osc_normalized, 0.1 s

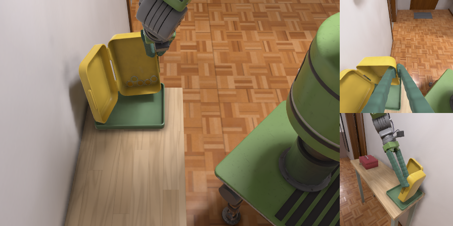R 542 301 1003, 48 -36 -80, -55 -83 4, 2. Camera 9 771 1630, 43 -42 -80, -71 -71 0

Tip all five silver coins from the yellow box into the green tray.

[-0.026, 0.028, 0.005, -0.033, -0.051, 0.006, 1.00]
